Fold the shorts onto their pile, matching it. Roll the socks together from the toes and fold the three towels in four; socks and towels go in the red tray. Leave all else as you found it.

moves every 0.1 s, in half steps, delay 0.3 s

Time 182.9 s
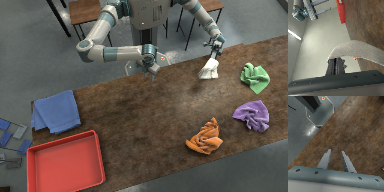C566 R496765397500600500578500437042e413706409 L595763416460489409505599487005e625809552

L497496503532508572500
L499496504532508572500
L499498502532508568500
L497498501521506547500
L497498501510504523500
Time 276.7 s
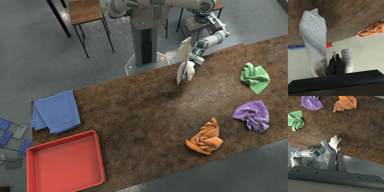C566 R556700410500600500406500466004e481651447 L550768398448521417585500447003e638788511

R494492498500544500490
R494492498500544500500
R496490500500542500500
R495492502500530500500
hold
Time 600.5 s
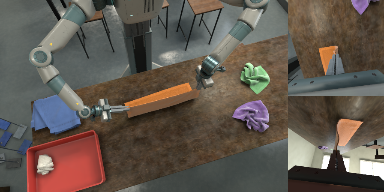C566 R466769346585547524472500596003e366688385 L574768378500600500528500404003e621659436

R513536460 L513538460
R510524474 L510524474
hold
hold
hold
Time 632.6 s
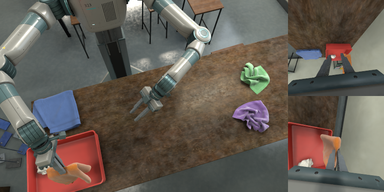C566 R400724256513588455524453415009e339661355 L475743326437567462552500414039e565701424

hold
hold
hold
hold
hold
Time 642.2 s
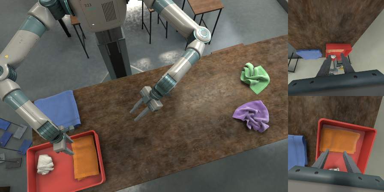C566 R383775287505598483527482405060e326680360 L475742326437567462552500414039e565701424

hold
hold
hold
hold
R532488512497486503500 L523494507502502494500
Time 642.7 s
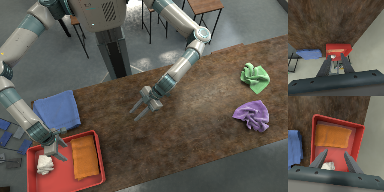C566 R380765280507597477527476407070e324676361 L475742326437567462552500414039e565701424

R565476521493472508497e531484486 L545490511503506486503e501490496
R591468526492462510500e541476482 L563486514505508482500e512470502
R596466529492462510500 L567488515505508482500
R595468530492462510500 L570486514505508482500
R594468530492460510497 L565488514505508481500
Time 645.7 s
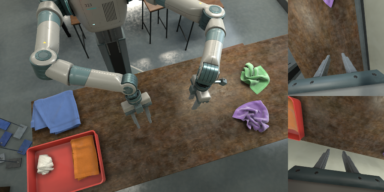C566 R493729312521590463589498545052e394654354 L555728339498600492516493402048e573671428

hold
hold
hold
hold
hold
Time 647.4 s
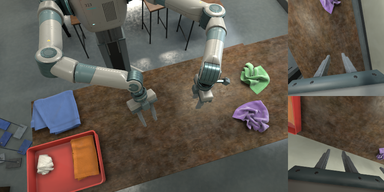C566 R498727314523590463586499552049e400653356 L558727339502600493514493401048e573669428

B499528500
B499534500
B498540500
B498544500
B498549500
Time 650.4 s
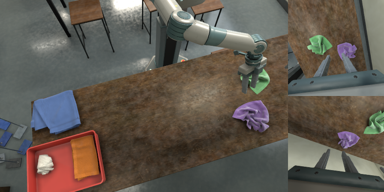C566 R629727357523590463586500552049e529653399 L688727383502600493514493401048e702669471

hold
hold
hold
hold
hold
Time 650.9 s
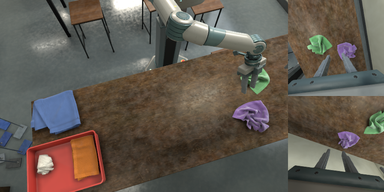C566 R628727357523590463586499552049e530653399 L688727383502600493514493401048e702669471

R495498502 L495498502
R497504503e508514501 L497504503e494510493
R499514504e508524501 L499514504e494520493
R499528504e506538500 L499528502e495532492
R497540501e506548500 L499538502e495542492
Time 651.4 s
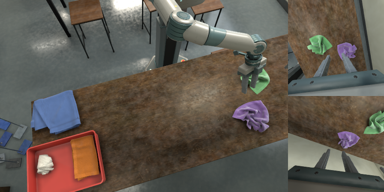C566 R628727357523590463586499552049e530653399 L688727383502600493514493401048e702669471

R496552500e506558500 L497550501e495552492
R496562500e506564500 L495560502e494560493
R497562503e506566500 L495562502e494562493
R497556503e506564500 L497558503e494560493
R497552503e506564500 L497554503e495558492
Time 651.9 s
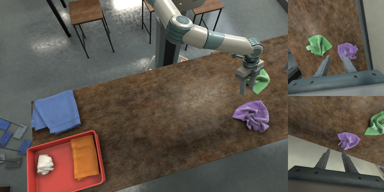C566 R628735357523590463586499552049e530660399 L689735383502600493514493401048e702676471

R497550503e506562500 L497550503e495558492
R497550503e506562500 L497548501e495556492
R497550501e506560500 L497548501e495556492
R497550501e506558500 L497548501e495554492
R497546501e506554500 L497546503e494550493
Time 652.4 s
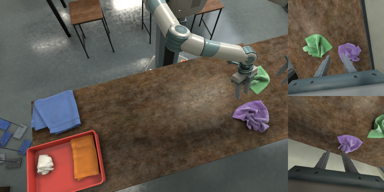C566 R628748357523590463586499552049e530673399 L688748383502600493514493401048e702689471

R497542503e506552500 L497542503e494548493
R497542503e506552500 L497542503e494548493
R497544503e506552500 L497542503e495548492
R495544502e506550500 L497542501e495546492
R497544501e506552500 L497542501e495546492
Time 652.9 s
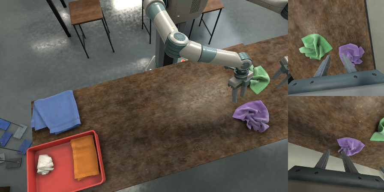C566 R628760357523590463586499552049e530684399 L688760383502600493514493401048e702701471

R497540501e506550500 L497540501e495546492
R497538501e506548500 L497538503e494544493
R497538503e504548501 L497538503e494544493
R497534503e504548501 L497534503e495544492
R497526503e504540501 L497526501e495538492
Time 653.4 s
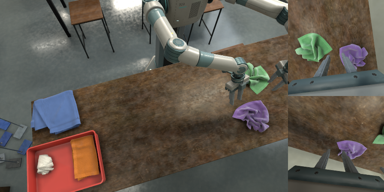C566 R628770357523590463586499552049e530695399 L688770383502600493514493401048e702711471

R497512501
hold
L497498503
hold
hold
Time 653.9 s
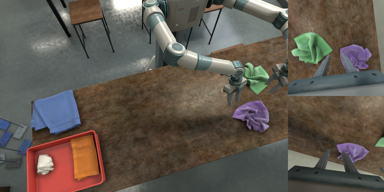C566 R628777357523590463586499552049e530703399 L688777383502600493514493401048e702719471

hold
R509520493500502500500 L496520488500498504500
R519540484500504500497 L495542474501498509500
R528558477500506500500 L494560466501496513500
R532560474498508499500 L494564461501496513497
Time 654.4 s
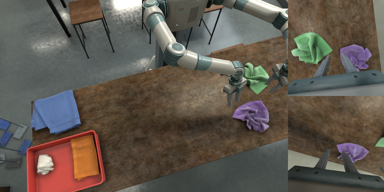C566 R628777357523590463586499552049e530703399 L688777383502600493514493401048e702719471

R531558475498508499500 L495560462501496513500
R530556477498508499500 L493558463501496513497
R528556477498506499500 L494558466501496513500
R528554478498506499497 L493558467502496511500
R519546484 L494548476
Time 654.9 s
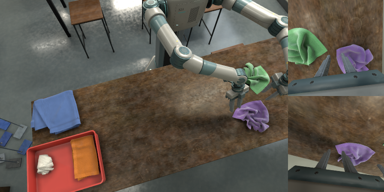C566 R636790351521590462588500547046e539712401 L688791374491600495518497402044e697725465

R507536492 L494536489
R499526497 L496526499498500499500
R496522500 L495524502
R497522501 L497524503
R498526499 L495524502
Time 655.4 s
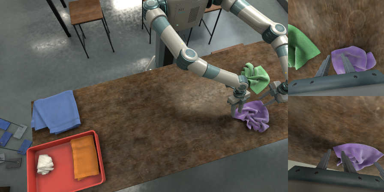C566 R641801347519590461590500544043e549722405 L687802369485599496520499402044e689732457

R498528499 L496526500
R498524499 L495524502
R497514501 L497516503
hold
L497508503
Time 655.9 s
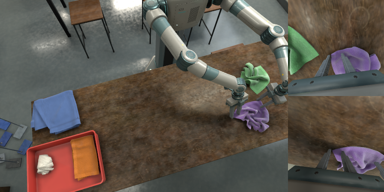C566 R641808347520590461590500544044e550726406 L687808368485599496519499402044e689735457

hold
hold
R497506501 L497506503
R497504501 L497504503
hold
hold
R496504500499500502492 L497504503502500501490
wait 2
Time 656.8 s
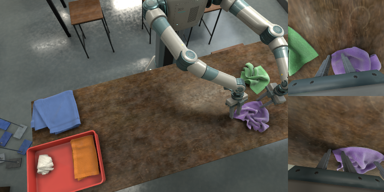C566 R641808347520590461590499544043e550727406 L687809368486599495520498402044e689736457

hold
hold
hold
hold
hold
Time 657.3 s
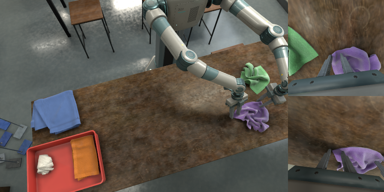C566 R641808347520590461589499545042e550727406 L687809368485599495520498402034e689736457

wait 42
R496504500499502502490 L496502505502500501492
hold
hold
hold
R496502500501500503492 L497504503502500501490
hold
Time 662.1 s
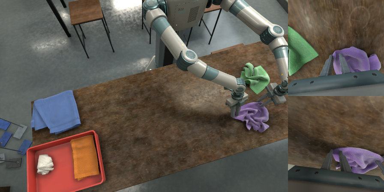C566 R641808347520590460590499544026e551727406 L687808368485599495520498402027e689736457

L497502503
hold
hold
R495502502500500500491 L497502503500500500493
hold
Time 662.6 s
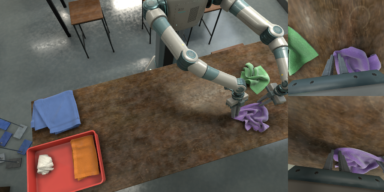C566 R641808347519590461590500544018e551727406 L687808368485599495519498402017e688736457

hold
hold
R496502500499500502495 L499502504502500501494
L499502504502500501494
R496500500
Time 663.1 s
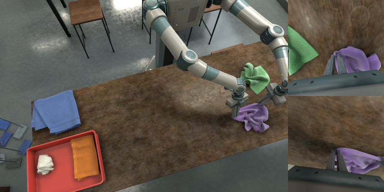C566 R641808347520590461590499544008e551727406 L686808368485599495519498402012e689736457

hold
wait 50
R496494500500500500507
R494488500500500500510
R494482500
R493478502500502500518
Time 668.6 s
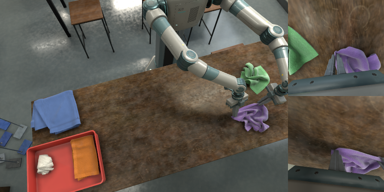C566 R641808347519590461590500544000e551727406 L686808368484599495519498402007e688736457

R490478503
R489478502500500500518
R487480501
R487482501
R489486502
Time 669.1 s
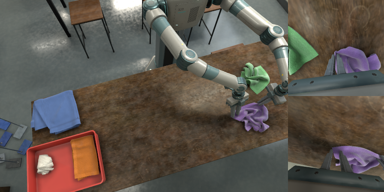C566 R640804347519590461590500544042e550724406 L686808368484599495519498402007e688736457

hold
hold
hold
hold
hold
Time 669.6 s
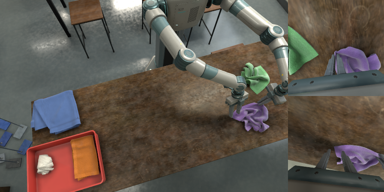C566 R638801346519590461590500544046e547722404 L686808368484599495519498402007e688736457

R499500502
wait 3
R508500501
R517504500
R525508501
R523508502
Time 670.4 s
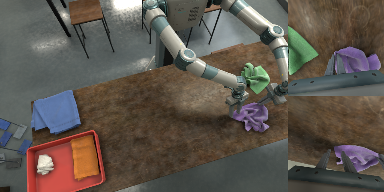C566 R638802346519590461590500544046e548722404 L686808368484599495519498402007e688736457

R516512502
R506514502
R501518503
R499516502
R499518502
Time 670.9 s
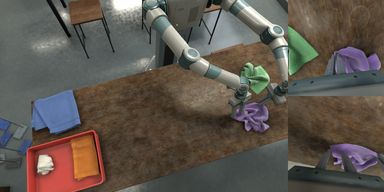C566 R643804346519590461590500544046e554725407 L686808368484599495519498402007e688736457

R497516501
R497512503
R497510503
L499504504
hold
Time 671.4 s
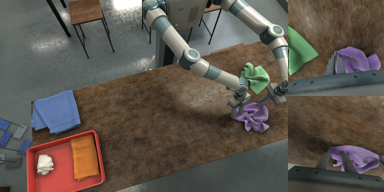C566 R643807346519590461590500544046e555727408 L686808368485599495519498402007e688736457

hold
R497510503500500500492
hold
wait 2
R495508502501500503493
hold
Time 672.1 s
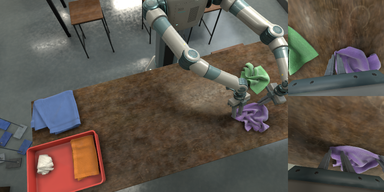C566 R644807346520590460590499544038e554728408 L686808368485599495519498402007e688736457

hold
hold
R494508500499500502492
hold
R494506500
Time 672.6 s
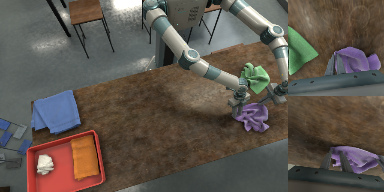C566 R644807347521590461590499544031e554728408 L686808368485599495519498402007e688736457

hold
R494506500501502503492
hold
hold
hold
R493506502499500502492
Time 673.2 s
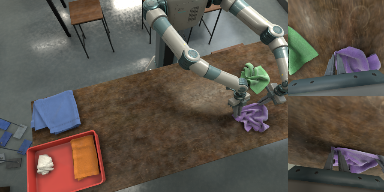C566 R644807347521590461590499545016e554728408 L686808368485599495519498402007e688736457

hold
hold
R494506500
hold
hold
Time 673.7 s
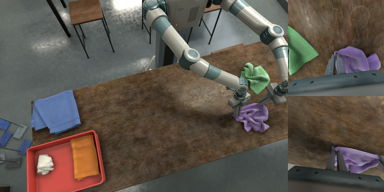C566 R644807347520590461590499544009e555728408 L686808368485599495519498402007e688736457

R493504502
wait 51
R483486504505506498500 L491482507501498498500
R472466511511512494500 L484462509
R466448515516518491500 L477444508502496501500
R466440517516518491495 L474436507502496501490
R468440517516518491500 L474434507
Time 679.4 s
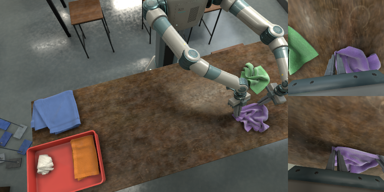C566 R644807347520590461590499543008e554727408 L686808368485599495520498402007e689735457

R466440517516516491500 L473436509500496500500
R458440514517516489500 L467436507
R450436513517516489500 L461434506502496501500
R442432512519514490500 L455432506
R441432514519514490500 L452430507502496501500
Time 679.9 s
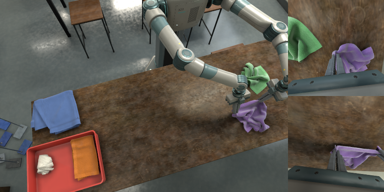C566 R637795350521593469595488530004e544719402 L681795369485599495522499403005e691729459

R442432512519514490500 L454432508
R442434512519514490500 L454432508500496500500
R442432512519514490500 L454432508
R440432511519514490500 L454430508501496498500
R440432511519514490500 L454432508503496499500
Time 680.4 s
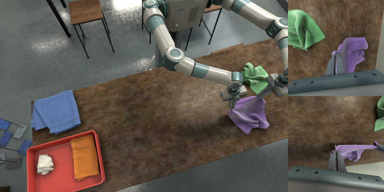C566 R627782352526594478596478518004e528711398 L673782370485599496525499403005e691722458

R437432512521512491500 L453432510
R432434521521512491500 L452434520
R428438532521512491500 L449436532501498498500
R425438540521512489500 L447436542
R421438543521510489500e412486505 L446436546
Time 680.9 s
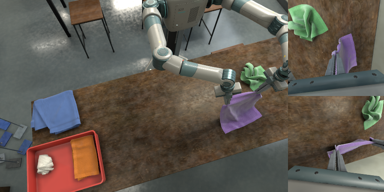C566 R613765355533594490594467503004e513705395 L661765371485599496527500404005e690715457

R421438544521510489500 L446436546
R421440543521510489500 L446440546e491464496
R420438542521510489500 L449438544
R420438542523510490500 L450438545
R418438541523510490500 L450438545502498494500e487446501
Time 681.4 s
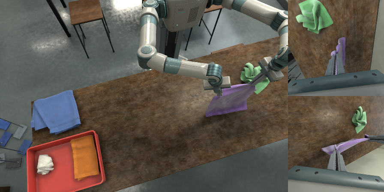C566 R599751363542591502590459489004e492701396 L648751379485599495527499404005e690709458

R420440542521508491500 L452440548e483440500
R421448544516508493500 L454446553e489446506
R425458550510506495500 L456456558
R429464552507506498500 L460462560
R430466552506504500500 L462464560
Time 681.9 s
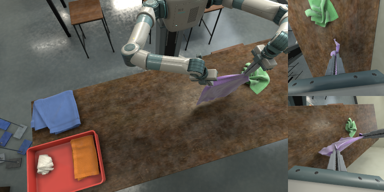C566 R583737373552584513584452474004e473701399 L635737388485599495528499404005e689698459

R430464552506504500500 L461466562
R428464554506504500500e433492534 L461466562
R428464554507504498500e434490537 L459464561
R431466551504504500500e439492536 L462466558
R448476534504502501500 L480476541
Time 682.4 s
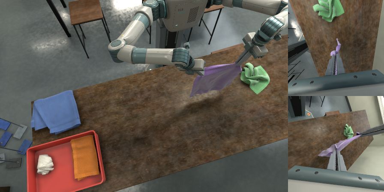C566 R570729385558580516580449467004e456700405 L622729400485599495528499404005e688691461

L500490523
R483498500
hold
hold
hold
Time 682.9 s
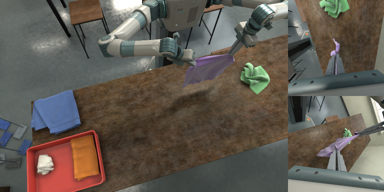C566 R560723395561577517577448463004e445699412 L612722410485599495528499404005e686687461

hold
hold
hold
hold
L518500505
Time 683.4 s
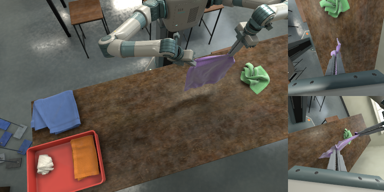C566 R560723395561578518577448462004e445700412 L612723410484599495528500404005e686687461

hold
hold
hold
hold
hold
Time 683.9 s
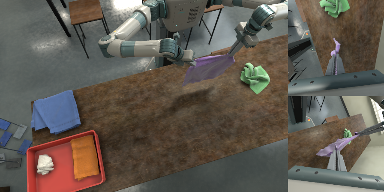C566 R560723395561577518577448462004e445700412 L612723410484599495528500404005e686687461

hold
hold
hold
hold
hold
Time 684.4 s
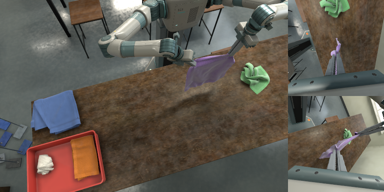C566 R560723395561577518577448462004e445700412 L612723410484599495528500404005e686687461

hold
hold
hold
hold
hold
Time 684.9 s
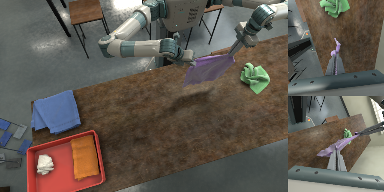C566 R560723395561577518577448462004e445700412 L612723410484599495528500404005e686687461

hold
hold
hold
hold
hold
